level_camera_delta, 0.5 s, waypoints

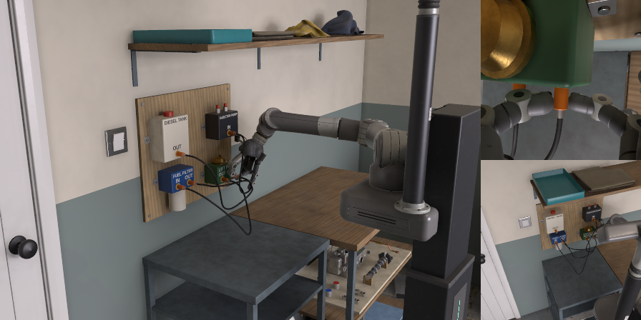R -31 597 1942, -55 83 -9, 51 42 75, 15, tips 0 -20 156, 30 100 175, 0 18 161, -30 95 177. Camera 1600, 0 26 97, 100 1 0

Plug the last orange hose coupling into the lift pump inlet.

R500500500500500500508t500496502i500524484m500504499r500524485
